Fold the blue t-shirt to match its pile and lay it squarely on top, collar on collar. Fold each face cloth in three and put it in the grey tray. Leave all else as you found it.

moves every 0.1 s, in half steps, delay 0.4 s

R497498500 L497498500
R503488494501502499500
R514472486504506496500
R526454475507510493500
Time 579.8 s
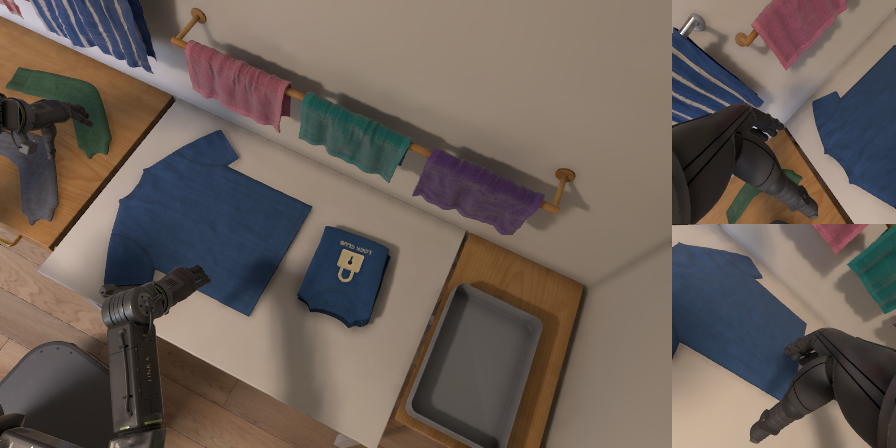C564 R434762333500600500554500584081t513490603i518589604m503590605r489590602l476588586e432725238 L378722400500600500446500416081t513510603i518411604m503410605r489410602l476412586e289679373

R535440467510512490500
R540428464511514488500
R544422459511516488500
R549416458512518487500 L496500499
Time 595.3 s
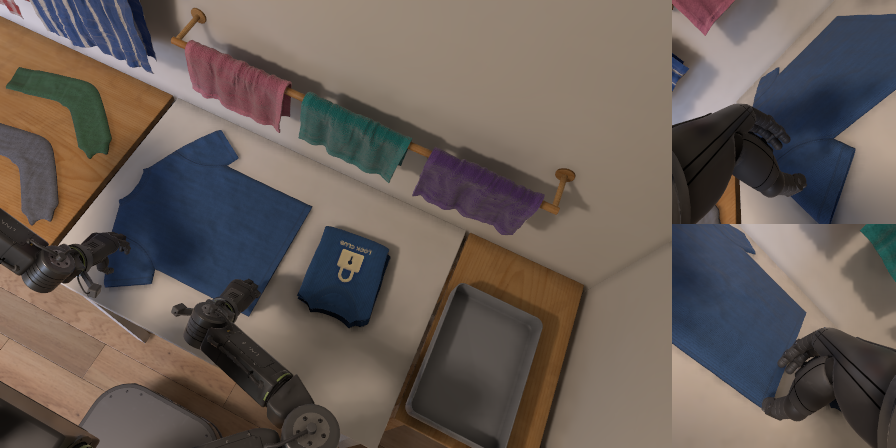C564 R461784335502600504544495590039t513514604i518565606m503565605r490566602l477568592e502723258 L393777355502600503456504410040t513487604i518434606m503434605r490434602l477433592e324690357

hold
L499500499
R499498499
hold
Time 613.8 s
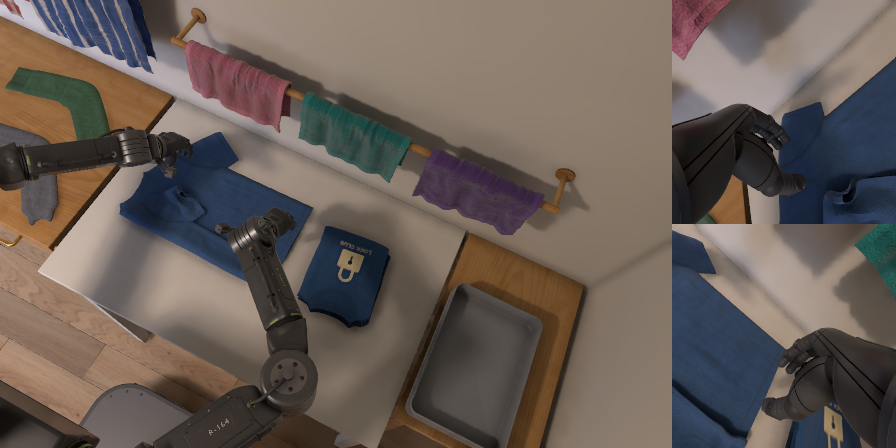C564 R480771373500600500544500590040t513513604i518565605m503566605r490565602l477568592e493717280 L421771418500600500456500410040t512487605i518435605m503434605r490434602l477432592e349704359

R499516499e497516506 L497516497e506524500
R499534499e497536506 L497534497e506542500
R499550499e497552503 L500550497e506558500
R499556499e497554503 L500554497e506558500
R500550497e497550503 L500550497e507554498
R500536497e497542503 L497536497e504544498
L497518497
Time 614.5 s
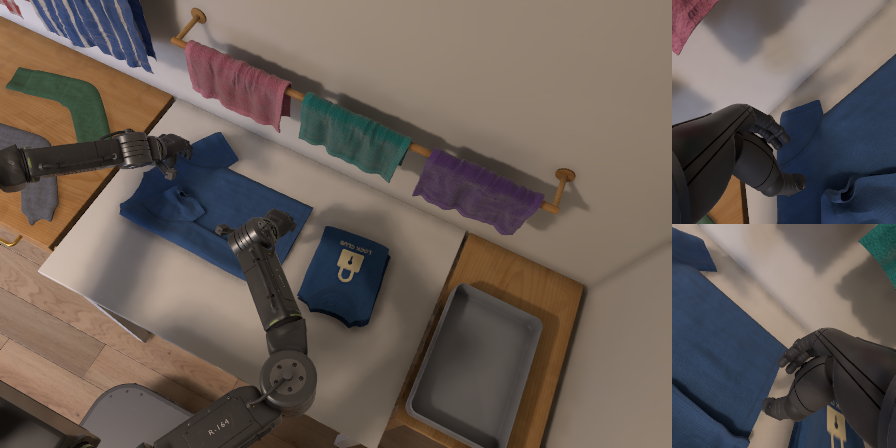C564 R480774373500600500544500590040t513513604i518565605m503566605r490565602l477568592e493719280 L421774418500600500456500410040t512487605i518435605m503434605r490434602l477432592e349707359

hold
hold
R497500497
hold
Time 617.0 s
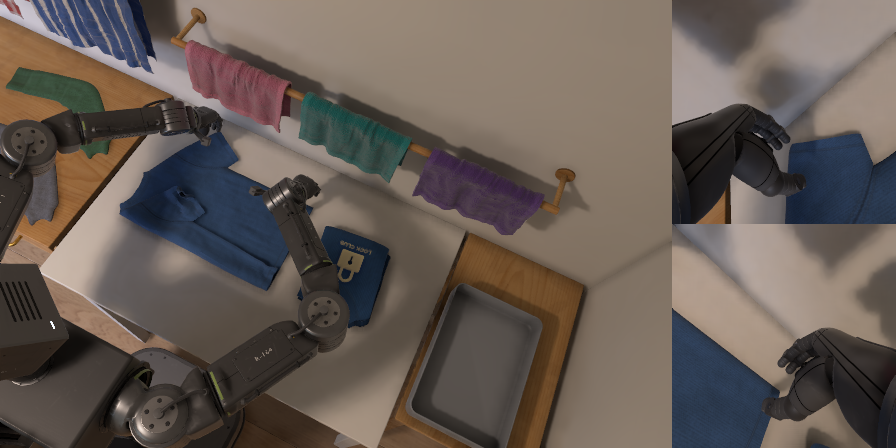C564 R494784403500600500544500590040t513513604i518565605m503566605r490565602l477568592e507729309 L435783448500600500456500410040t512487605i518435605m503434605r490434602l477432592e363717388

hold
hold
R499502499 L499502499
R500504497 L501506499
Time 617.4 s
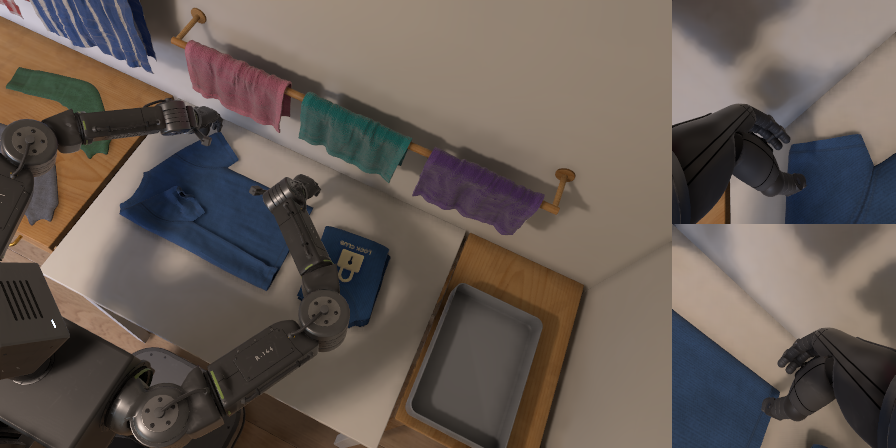C564 R494784403500600500544500590040t513513604i518565605m503566605r490565602l477568592e507729309 L435783448500600500456500410040t512487605i518435605m503434605r490434602l477432592e363717389

R500508497501500499500 L503508500501500499500
R501510499 L506510500
R499510499503500500500 L506510500503500500500
R499510499503500500500 L504512501503500500500
R500510497 L503512500
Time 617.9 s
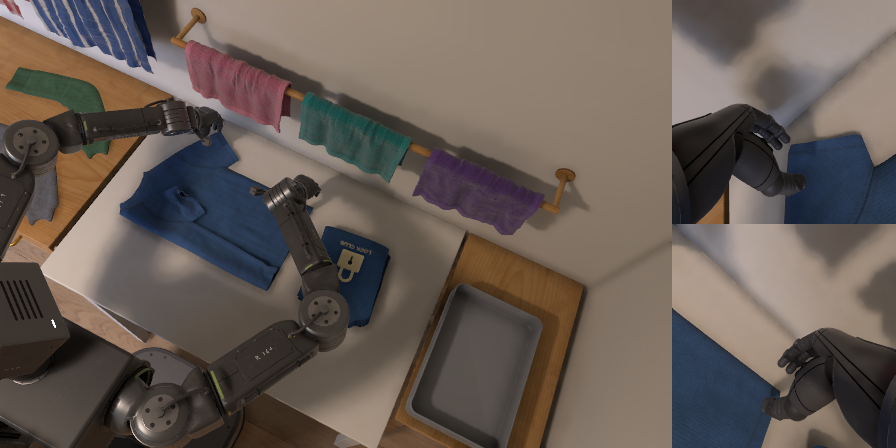C564 R494784403500600500544500590040t513513604i518565605m503566605r490565602l477568592e507729310 L436784448500600500456500410040t512487605i518435605m503434605r490434602l477432592e363717388

R501510499501500499500 L503512500503500497500
R500510500501500499500 L506510500
R500510500 L504510501
R499510499501500499500 L506510500503500500500
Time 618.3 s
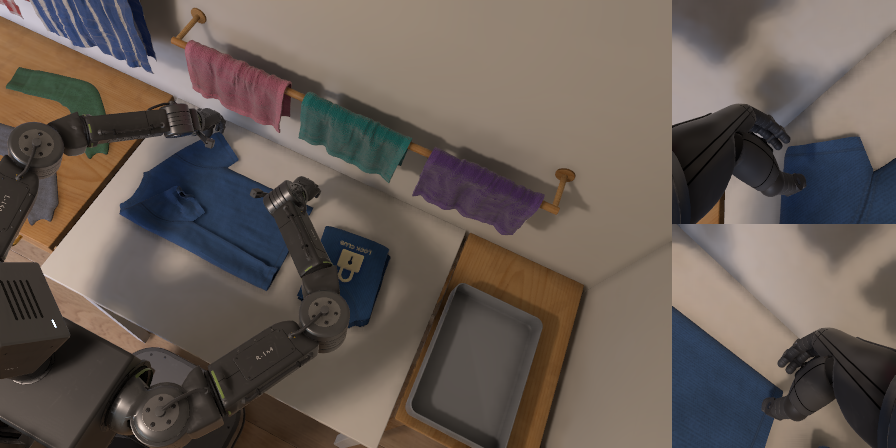C564 R494786403500600501544499590040t513513604i518565605m503566605r490565602l477568592e507730309 L437786449500600501456501410040t512487605i518435605m503434605r490434602l477432592e365719388

R500510497504500498500 L504512501
R500510497 L506512500503500500500
R501510499 L503512500
R500510500501502499500 L503510500501500499500
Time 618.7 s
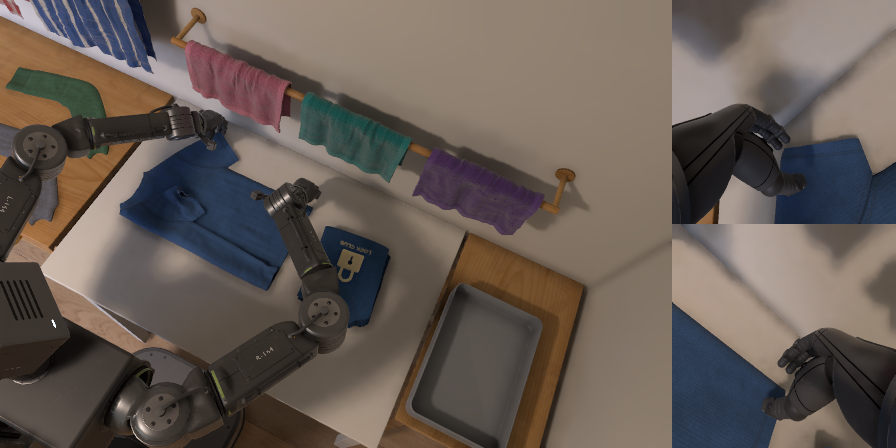C564 R495788403501600502544498590040t513513604i518565605m503566605r490565602l477568592e507731309 L438788449501600502456502410040t512487605i518435605m503434605r490434602l477432592e366720388

R499510499 L503510500501500499500
R499512499 L501512499
R499512499 L501512499
R499512499 L499512499
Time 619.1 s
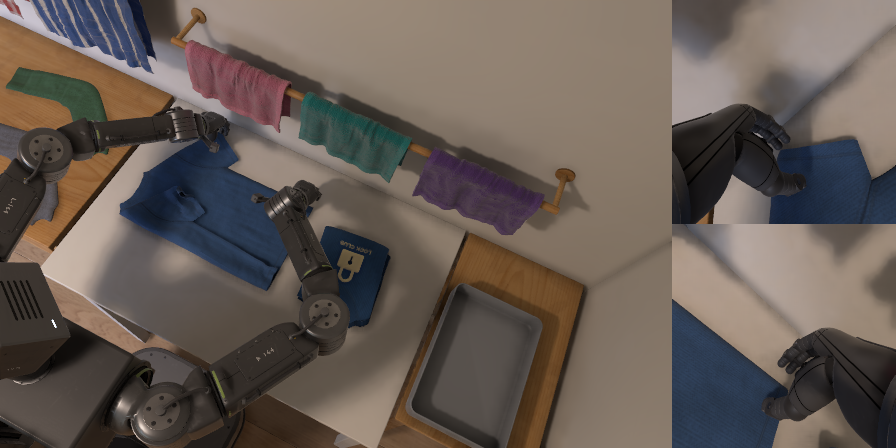C564 R495790403501600503544496590040t513513604i518565605m503566605r490565602l477568592e507733309 L439791450501600503456503410040t512487605i518435605m503434605r490434602l477432592e368722388

R499512499 L499512499
R499512499 L497512497
R499510499 L497510497
hold
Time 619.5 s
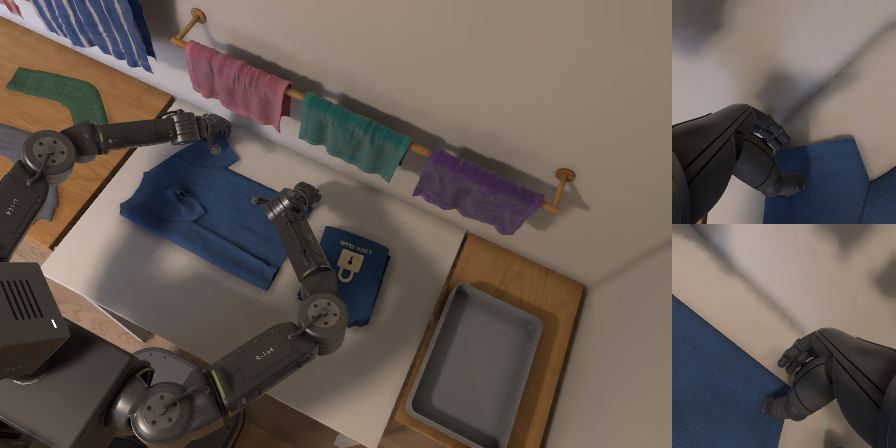C564 R495793403502600504544496590040t513513604i518565605m503566605r490565602l477568592e507734309 L440793450502600503456504410040t512487605i518435605m503434605r490434602l477432592e369724388

hold
hold
hold
R500500497 L497500497
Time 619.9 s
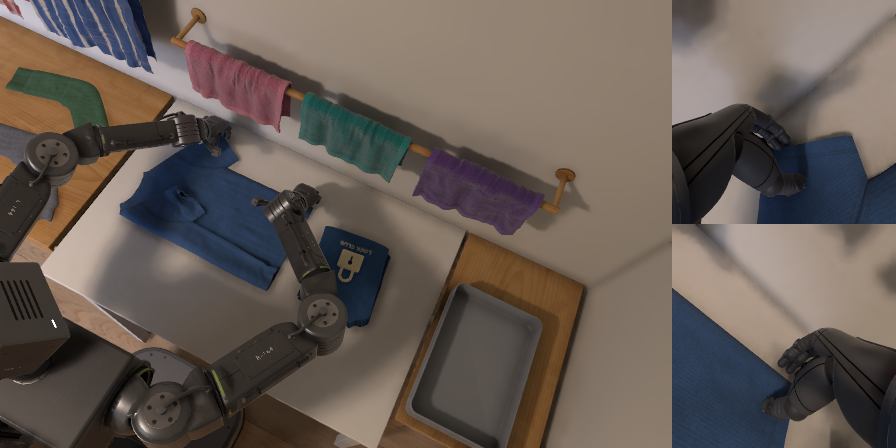C564 R495795403502600504544496590040t513513604i518565605m503566605r490565602l477568592e507735309 L440795450502600503456504410040t512487605i518435605m503434605r490434602l477432592e369726387

R499502499 L497504497
R499504499 L498506496
R499504499 L500506497
L499508499
L499506499
R500506500
Rt500501500i500498500m500498500r500499500 Lt500499500i500502500m500502500r500502500
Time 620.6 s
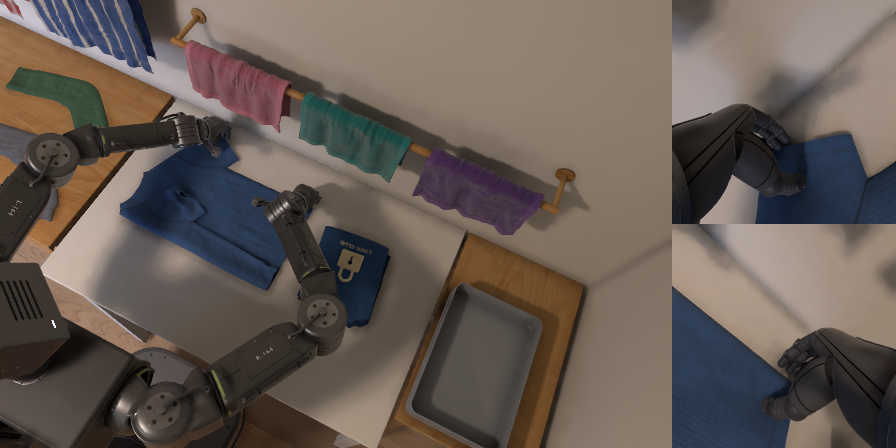C564 R495795403502600504544496590040t513513604i518565605m503566605r490565602l477568592e507736309 L440795450502600504456504410039t512486605i518435605m503434605r490434602l477432592e369726387

R499504499t500505500i500497500m500499500r500494500l500494500 Lt501495500i500503500r500506500l500506500
R498504496t500502500i500498500m500498500r500498500l500500499 L498506496t501490498i500505499m500503499r500506500
R498506496t500504500i500498500r500496500l500496500 L498506496t501481496i500509498m500505499r500505500l500506500
R498506496t501512498i500494499m500496499r500496500l500495500 L497506494t502475493i500512497m500507498r500503500
R498504496t500503500i500498500m500497500r500499500l500498500 Lt502480494i500511498m500507499r500503500l500503500
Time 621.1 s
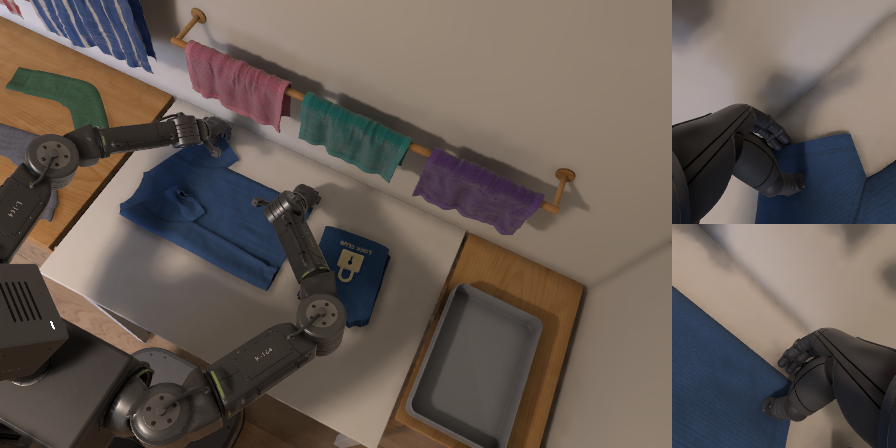C564 R495795403502600504544496590039t513514604i518565605m503566605r490565602l477568592e506736310 L440796450502600503456504410039t512486604i518435605m503434605r490434602l477432592e370727387

R498504496t501508499i500496499r500497500l500496500 L496502496t501490497m500506499r500504500l500504500
R498502496t502516496i500491498m500495499r500496500l500496500 L497502494t500501501i500502500m500503500r500505500l500505500
R497504494t503527491i499484496m500492498 L497504494t500503502i500501500m500502501r500505500l500505500
Rt503524490i499486496m500491497r500496500l500496500 L497504494t499505503i500500501m500500501r500502500l500502500
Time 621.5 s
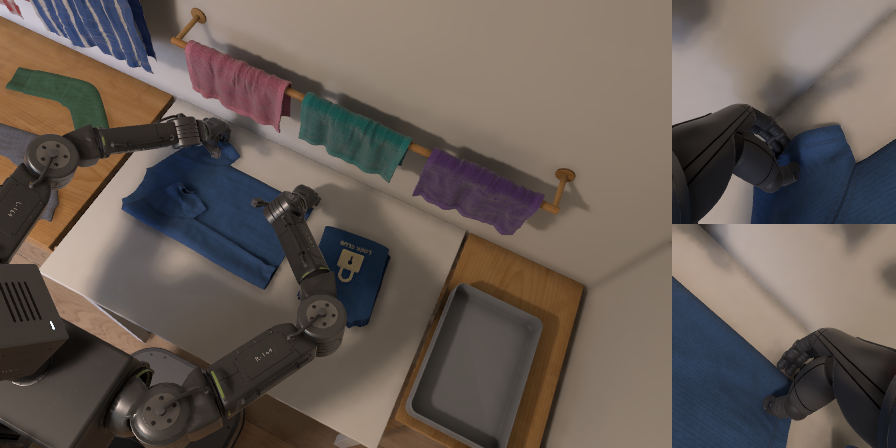C564 R495795403502600503544496590035t512516604i518562605m503563605r490561602l477564592e507736309 L440796449502600503456504410020t513474602i518443604m503439604r490441602l477439592e369727387

R497500494t501514494i500491497m500493498r500496500l500495500 L496504493t499514505i500495502m500498502r500498500l500498499
R497500494t501507498i500493499m500496500r500495500l500495500 L496504493500500500500t499513504m500499502r500497500
R497502494t500505499l500496500 L496506493t499510503i500497501m500499502r500499500l500499500
R496504496t500504499i500493499r500496500l500497500 L496508493t500504501m500499501r500503500l500503500
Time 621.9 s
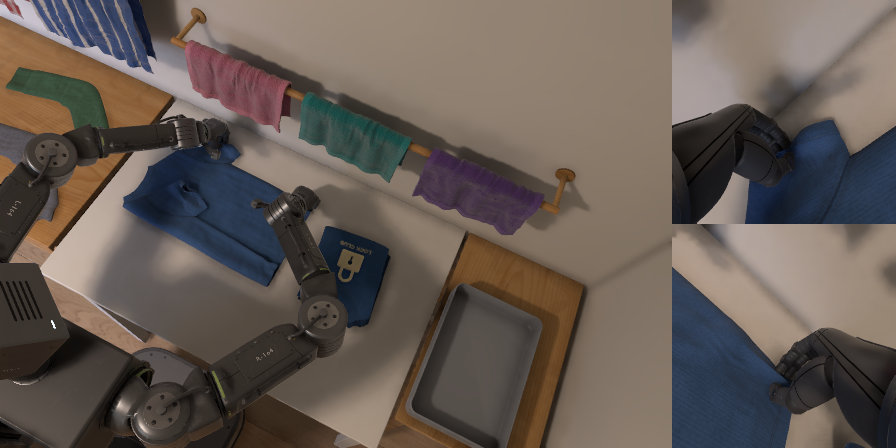C564 R495796402502600503544496590007t514535600i517551603m503557604r490556602l477558592e507736309 L439796449502600504456504410003t514463600i518449603m504445603r490446602l477444592e369726388

Rt500502500i500494499m500498501r500496500l500496500 L496508493t500496499i500504499m500500499r500504500l500504500
R496506496t499500500i500495499 L496508493t501488496i500508498m500503499
R497506494t499502500i500495499 L496506493t502480491i499512496m500506498
R497506494t500504499i500494498m500498499r500498500l501498500 Lt503478489i499512495m500507498
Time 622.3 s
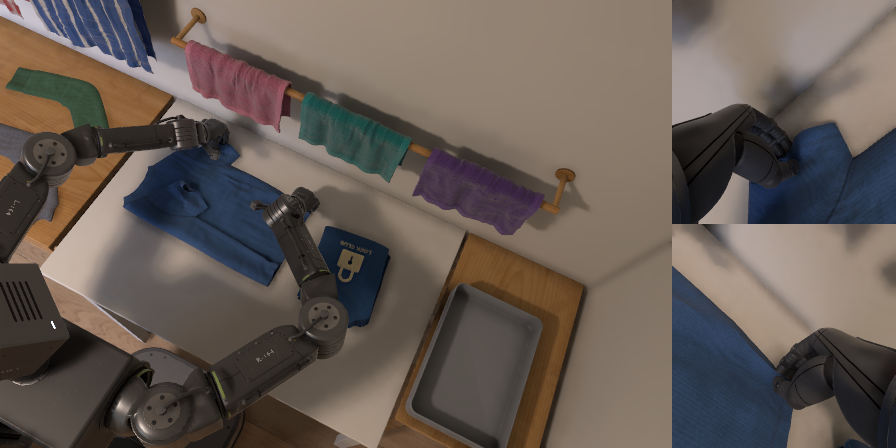C564 R494796401502600504544496590001t514537600i517550604m503551603r490551602l476552592e507736308 L439796448502600504456505410013t513471603i518445605m504444605r490445602l476443591e368726388

R497506494t500506498i500493498m500498499 L496504493i499512496r500501500l501502500
R497506494t501513494i499489496m500496498 L496506493i500513495m500504499r500502500
R496504493t501515492i499487495m500495498 L496506493t503482490m500505499l500502500
Rt502520490i499484494m500494498 Lt503482490i500515495r500502500l500502500
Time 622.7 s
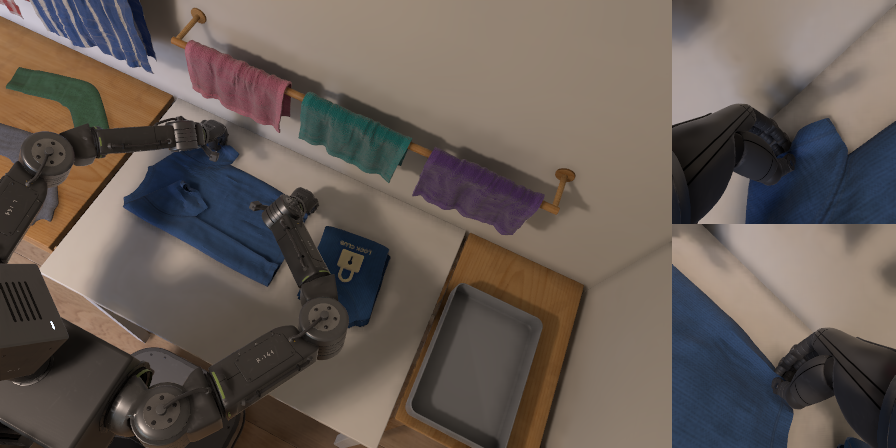C564 R494796401502600504544495590001t514536601i517549605m503550604r490547603l476549592e507736308 L439796448502600504456505410001t513462601i518450604m504447603r490449602l476447592e367725388

R497506494t502520489m501494498r500499500l500499500 L497506494
R497506494t503521489i500483493m501494498 L496506493t503481490m500505499r500502500
R498506493t503522488i500482493m501493498r500498500l500498500 L497508492i498515494l500501500
Lt503481489i498516493m501506498r500502500l500502500
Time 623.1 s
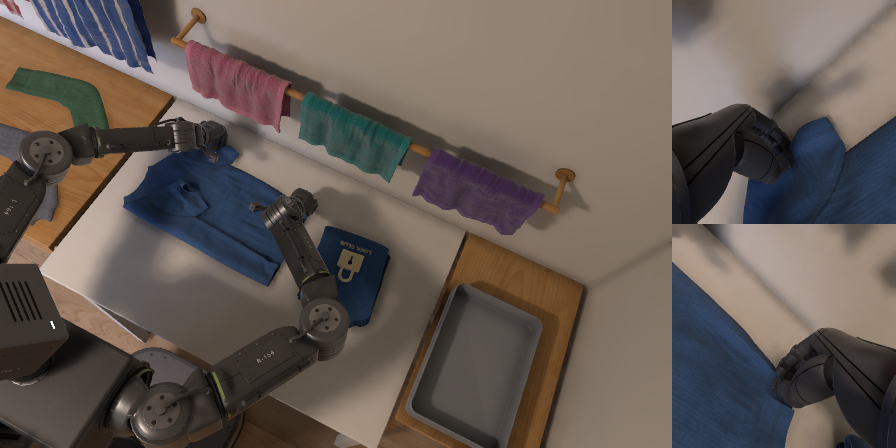C564 R494796400502600504544495590000t514537601i517549605m503548604r489546603l477547592e508736307 L438796447502600504456505410000t513461600i518449604m503449603r490450602l477449592e367725388

Ri500481492m500493497r500498499l500498500 Li498517493
Rt504523487m500493497 L497506497
Lm500506498
Rr500499500
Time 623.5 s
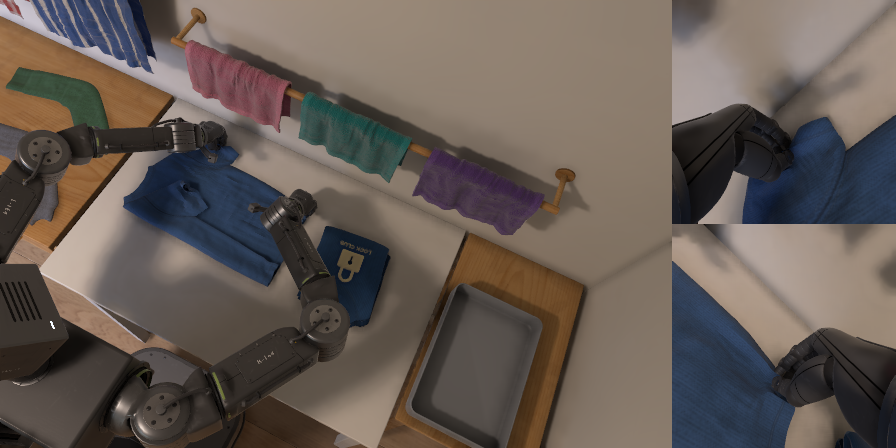C564 R493796400502600504544495589000t514538602i517550605m504548604r489545603l477546592e508736307 L438796447502600504456505410000t514459600i519449605m503449604r490452602l477450592e366725388

hold
Lt504481489
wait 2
R500498497501500499500 L497492497503500500500
R498492496506500497500 L496476493504500498500
R497486494 L494462489506500497500
R494480492507500496500 L493452485506500497500m500506498
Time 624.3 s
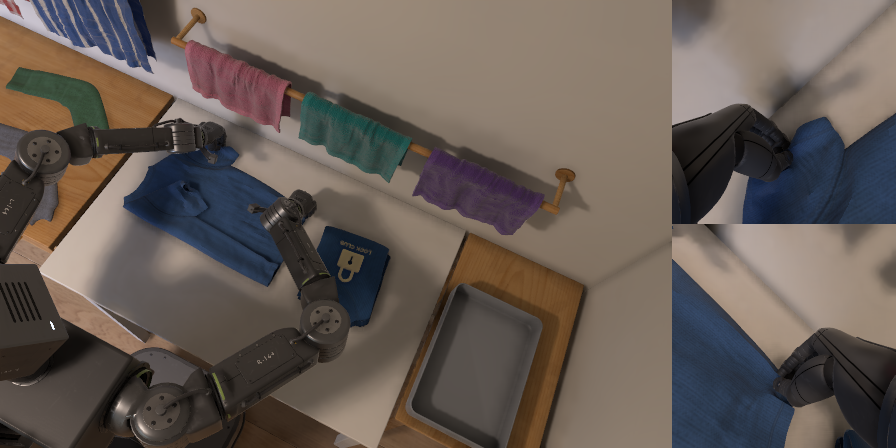C564 R493796399502600504544495590000t512537602i514549605m504547604r489542602l477544592e508736307 L438796446502600504456505410000t512459600i516449605m503450604r490454602l477452592e366725388

R496476490507500496500i503480492 L490452479506500497500
R494478489507500496500 L487454476506500497500l500501500
R494480489506500497500 L484458473506500497500i501518493r500501500
R493480487506500497500t504524487m500493497l500499500 L482460469506500497500e470464499
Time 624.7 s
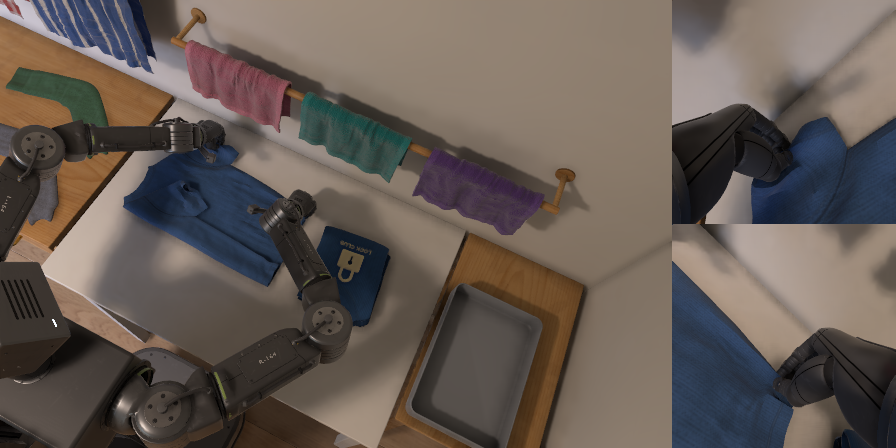C564 R493795399503600507544493589000t513537602i514550605m504547604r489542602l477544592e509736306 L438792445503600507456507411000t512459600i516449605m503450604r490454602l477452592e364722389

R491480486506500497500r500499500 L481460465506500497500t504481489i499518493m501506497e469464498
R491482483506500497500 L479462461506500497500t503481489r500501500
R490484482506500497500i502479491m501492496 L479466458506500497500m501506497l500501500
R490484482506500497500t504524486 L478470457506500497500
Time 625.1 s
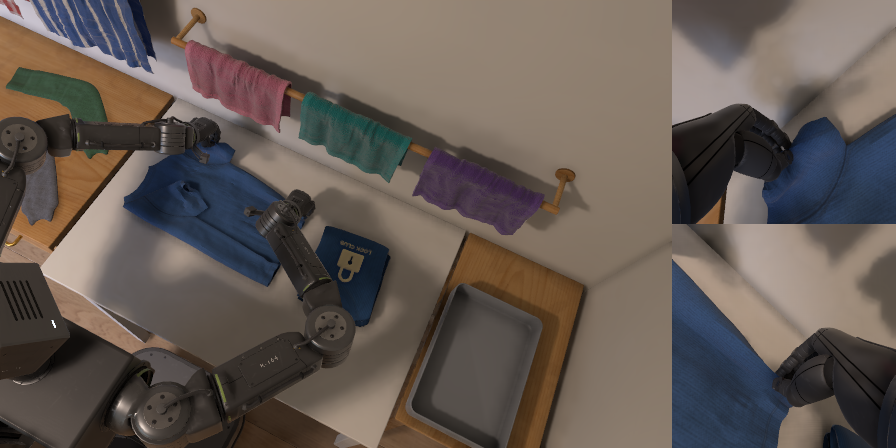C564 R492791398506599510544488589000t513537602i514549606m504546604r489542602l477544592e510735304 L436785442505599510456512411000t514458600i519450605m503451604r490454602l477453592e358716389

R491486480506500497500 L475472454506500497500i498518492
R490488482506500497500t503525486 L474476452506500497500m500507497
R488490480507500498500 L472480451506500497500
R490490479507500498500l500499500 L474484450506500497500
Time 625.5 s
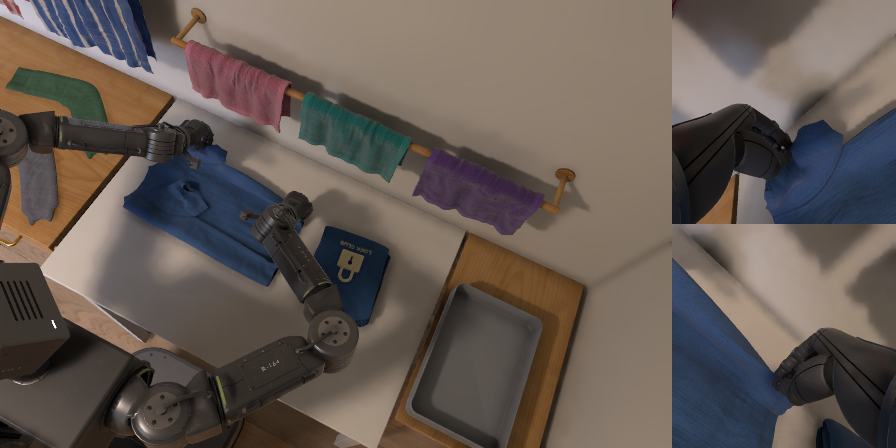C564 R491788395507599514544484589000t514537602i516549606m504546605r489541602l477543592e512735301 L432778435507599514457516411000t512457600i519450605m503451604r490455602l477453592e352711389

R490492479506500497500r500499500 L474488450506500497500e473492496
R490494479506500497500 L474492450506500497500e476494496
R490496479506500497500 L474498450506500497500e476496496
R490498479506500497500 L474502450506500497500
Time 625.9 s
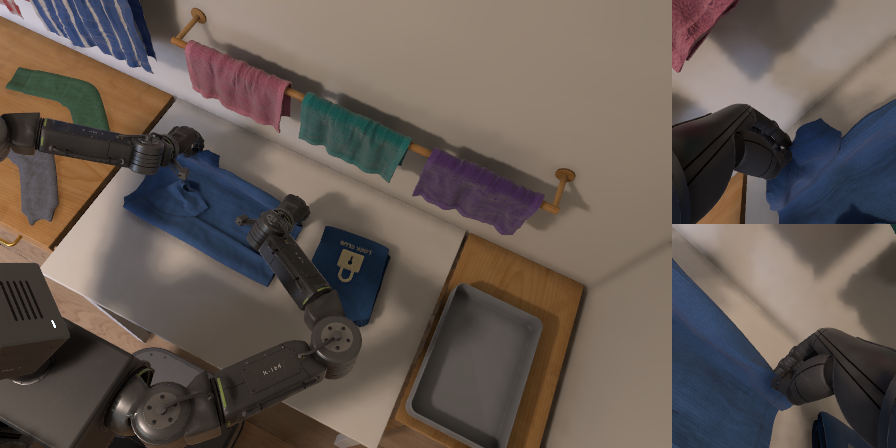C564 R490786392509598518544480588000t515537602i517549606m504546605r489541602l477543592e513735299 L428774427509598518457520412000t512457600i518450605m503451604r490455602l477454591e345708388

R488500480507500496500 L474506452506500497500
R488502480 L475510454504500498500
R490506482506500497500 L478514457504500498500
R491506483506500497500 L479518458506500497500
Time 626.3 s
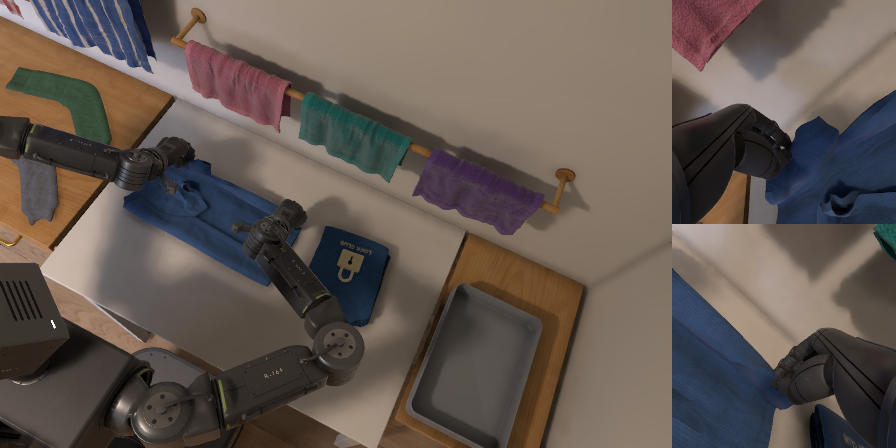C564 R488785389510597521543477587000t515537603i517549606m504546605r489540602l477542592e514735296 L424773420510597521457524413000t512457600i518450605m502451604r490455602l477454591e339707388

R493508485507498496500e501504493 L479522461506500497500e493516502
R493510485507500496500 L481526465506500497500e494516503
R491512486506500497500 L482530469506500497500
R493512487507500498500 L485532472506500497500
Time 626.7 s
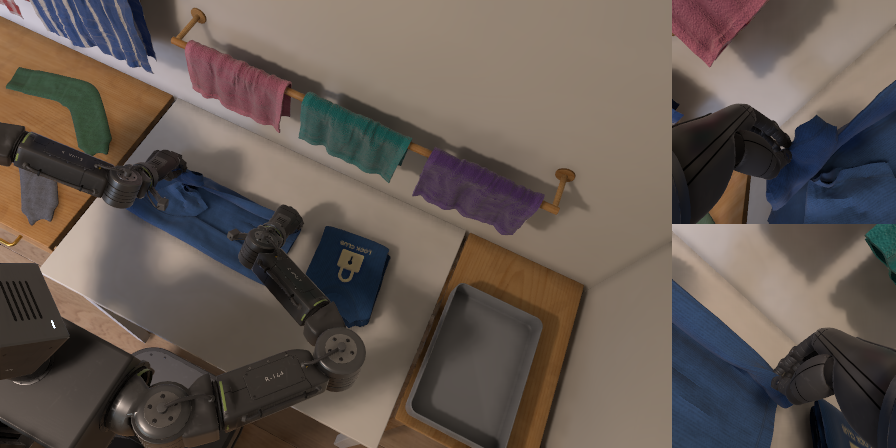C564 R486786386512596525543472586000t515537603i517549606m504546605r489540602l477542592e515736293 L420775411512596525458528414000t512457600i518450605m502451604r490455602l477454591e335708387

R496514490507500498500 L487534476506500497500
R497514492506500497500 L491538480506500497500
R496516493506500497500 L493540485506500497500
R497516494506500497500 L496540490506500497500e511528505
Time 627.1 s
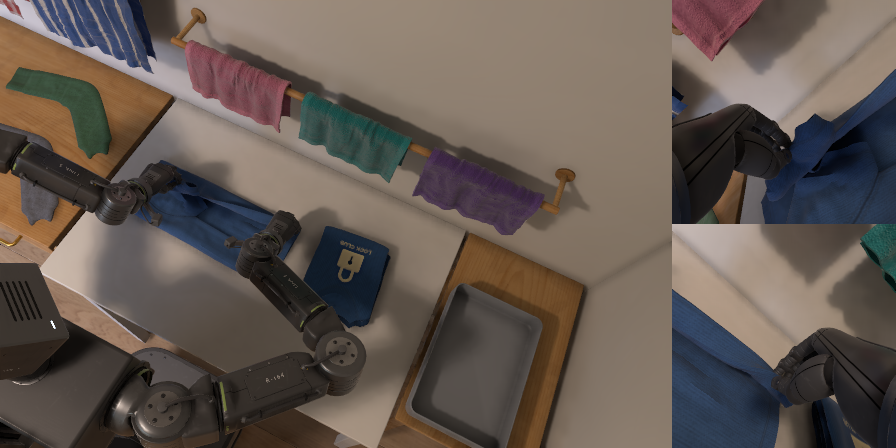C564 R485788384514595528542468585000t515537603i517549606m504546605r489540602l477542592e515737292 L417780406514595529458532415000t512457600i518450605m502451604r490455602l477454591e334712388

R496512496 L496528493504500498500
hold
hold
hold
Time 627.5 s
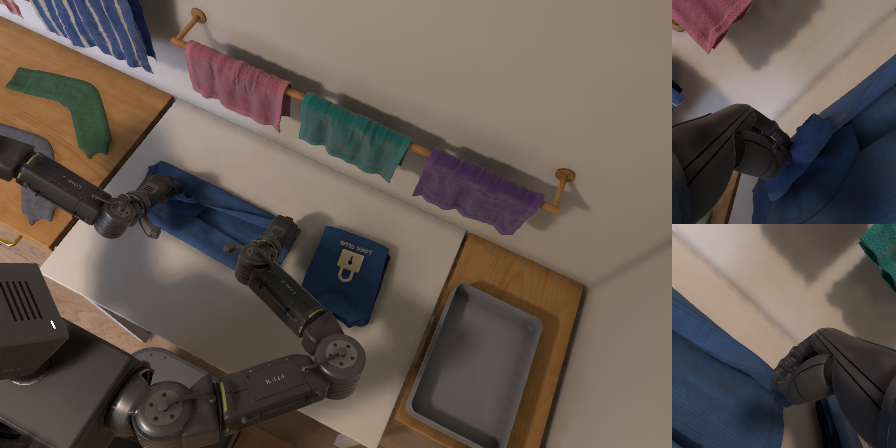C564 R485790383516594532541465584000t515537602i517549606m504546605r489540602l477542592e515740291 L415786403516594532459535416000t512457600i518450605m502451604r490455602l477454591e334717389

hold
hold
L500498500
L499498501
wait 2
L500500500
hold
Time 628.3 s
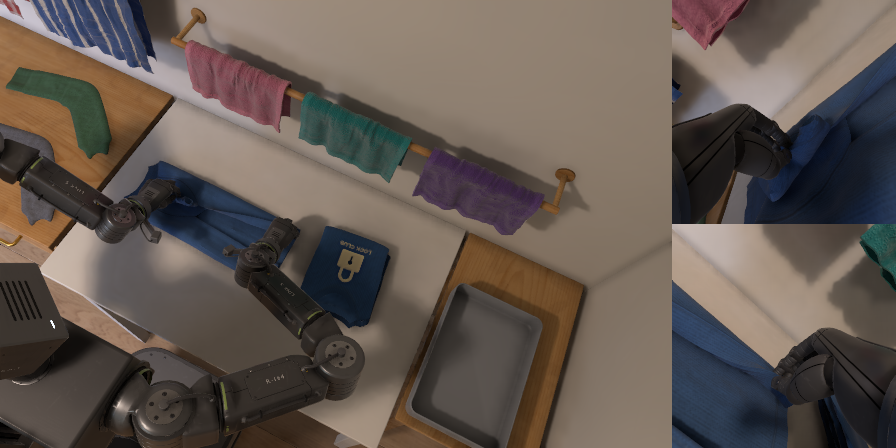C564 R485792382516593533541463583000t515537602i517549606m504546605r489540602l477542592e515741291 L415789402516593533459537416000t512457600i518450605m502451604r490455602l477454591e336719389

hold
hold
hold
hold
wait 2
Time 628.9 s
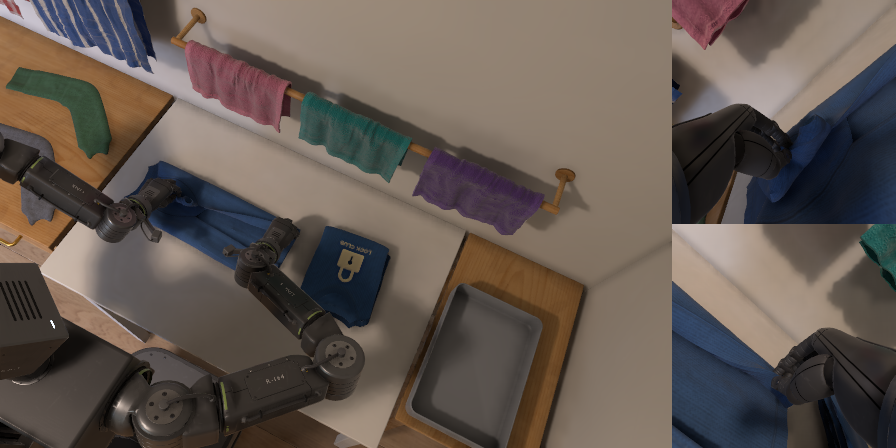C564 R485792382516593533541463583000t515537602i517549606m504546605r489540602l477542592e515741291 L415789403516593533459537416000t512457600i518450605m502451604r490455602l477454591e336720389

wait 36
R500498500 L500498503
R501498501 L503500506
R503498503 L504500510499500501500
R502498504499500501500 L506500511
R502498504 L506500511
R502498504497500500500 L506500511497500500500
L504500510
R501498501497500500500 L504500510
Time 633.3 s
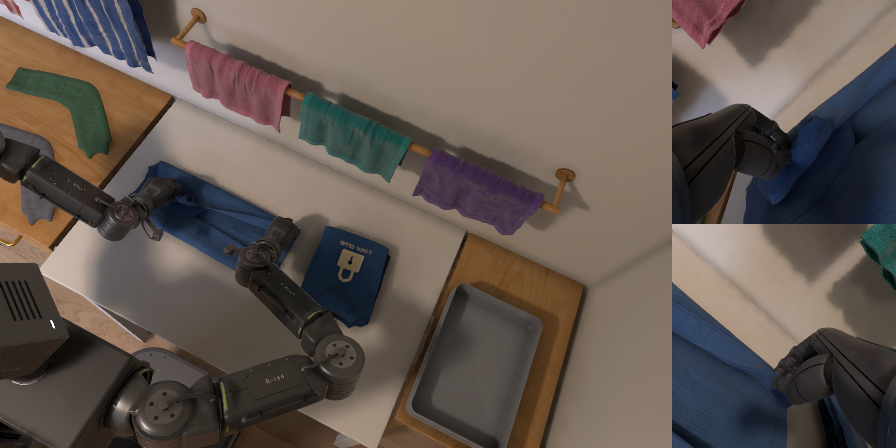C564 R485792383516593533541463584000t515537602i517549606m504546605r489540602l477542592e515741291 L416789404516593533459536416000t512456600i518450605m502451604r490455602l477454591e336720389

R501498501
hold
L500500500
R499500499
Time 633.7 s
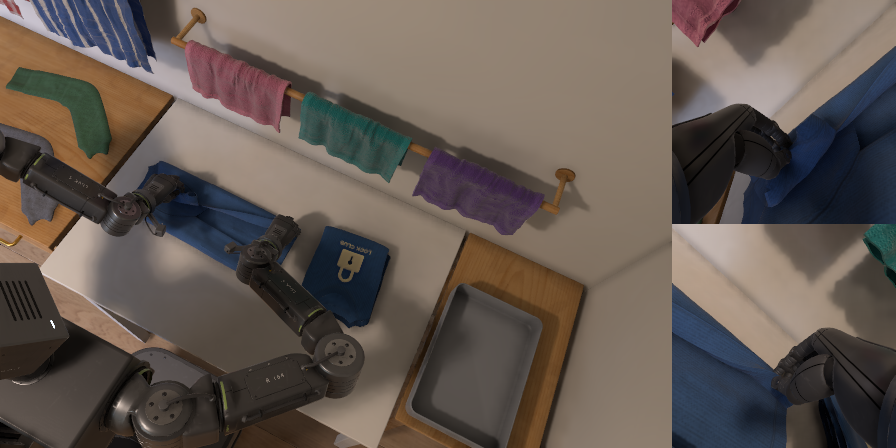C564 R485791384516594532541465584000t515537602i517549606m504546605r489540602l477542592e514740291 L417789406515594531459535416000t512456600i518450605m502451604r490455602l477454591e336719389

hold
hold
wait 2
R497498497499500501500t502522488i499481492m500493497r500501500l500501500 L497498497496500502500t504485491i498517493m501507497
R497496497494500503500t500511495i500488495m499497498r500504500l500504500 L498496496493500504500t502496498i499510496m501503499r500497500l500497500
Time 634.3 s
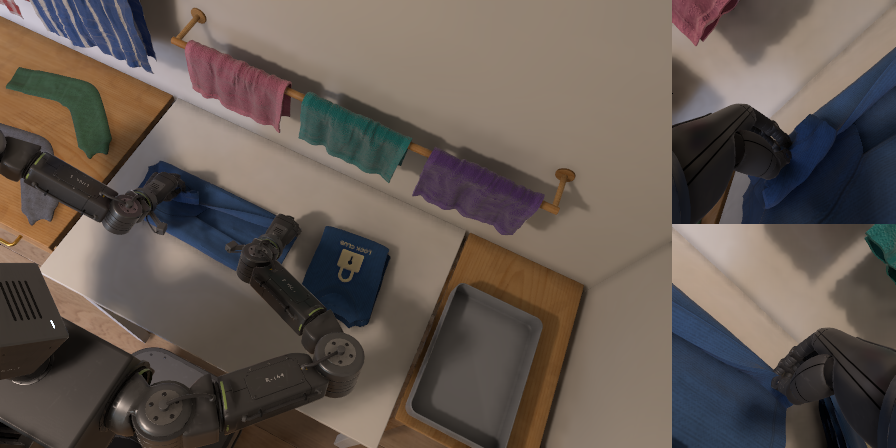C564 R486792384515594531541465584000t515537602i517549606m504546605r489540602l477542592e514740292 L417790407515594531459535416000t512456600i518450605m502451604r490455602l477454591e336719389

R497496497493500504500t498493501i500501499m499506500r500509500l499513501 L498496496492502506500t501513503i499499499m501497500r500493500l500494500
R497496497493500504500t498492502i499500499m499503500r500507500l500506500 L498496496493502504500t501516505i500499500m501499501l500494500
R496496493493500504500t498485502i499506499m500508500r500509500l500509500 L496496493492500503500t501523505i499493500m501493501r500493500l500492500e501486499
R494496492490500504500t499492501i500503500m500502500r500505500l501503499 L494498492490500504500t501512503i500496501m500497501r500496500l500496500
R496498490490500504500t500492500i500507500m500506500r500508500l501506499 L493498490490500504500t500509500i500493500m500493500r500493500l500492500
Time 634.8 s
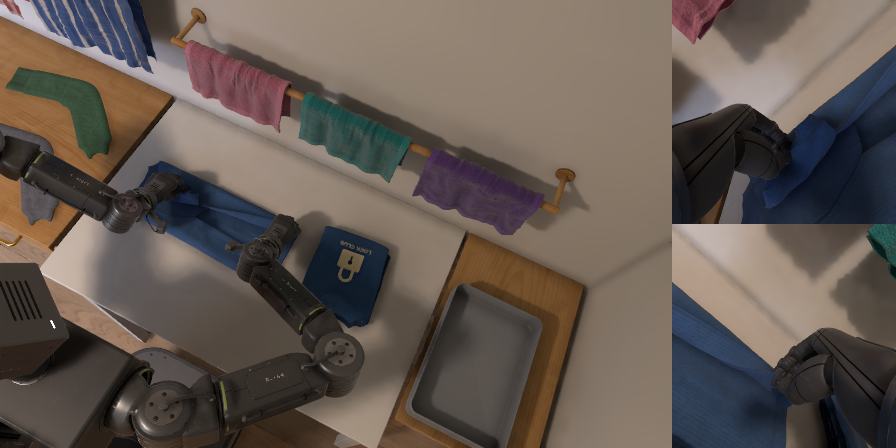C564 R485792384515594530542467585000t515537603i518549606m504547605r489542602l477543592e514740292 L417790407515594529459533415000t512457600i518450605m502450605r490455602l477453591e336719389

R496498490490500504500t500498500i500503500m500502500r500504500 L496498490492500506500t500501500i500499500m500499500r500498500l500498500
R494498489490500504500t500493500i500507500m500507500r500508500l500508500 L494498489492500506500t500505500i500495500m500494500r500494500l500493500
R494498489492500506500t500498500i500503500m500503500r500503500l500504500 L496498490490500504500t500501500i500499500m500499500r500498500l500498500
R494498489493500504500t500493500i500507500m500507500r500507500l500507500 L494498489492500503500t500505500i500494500m500494500r500494500l500494500
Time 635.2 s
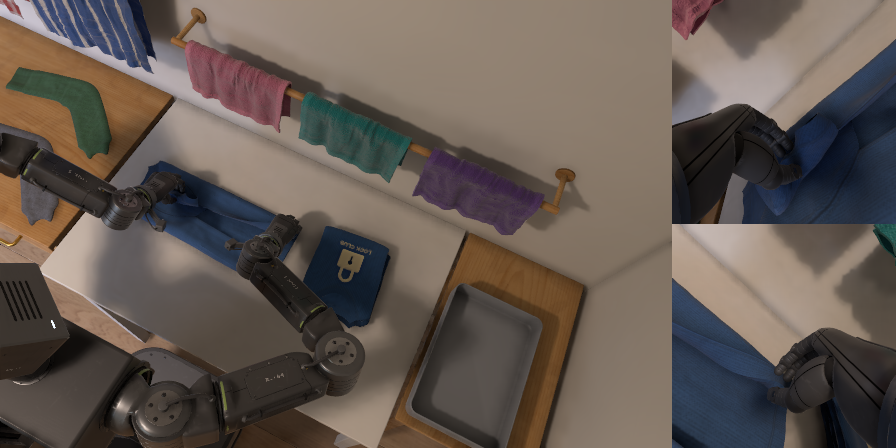C564 R485791383512596524543473586016t512525604i518553605m503553605r489552602l477554592e515739292 L417789406512596524457526414020t513477605i518445606m503445606r490446602l477444592e336717389

R494498489492500503500t500498500i500502500m500502500r500502500l500502500 L494498489492500503500t500501500i500499500m500499500r500499500l500499500
R491498483490500504500t500495500i500504500m500504500r500504500l500504500 L491498483490500504500t500504500i500496500m500496500r500496500l500496500
R488496478490500504500e503490497 L488496480490500504500t500501500i500499500m500499500r500499500l500499500
R487496471490500504500i500503500l500503500e503486497 L487496476492500506500t500503500i500497500m500497500r500497500l500497500
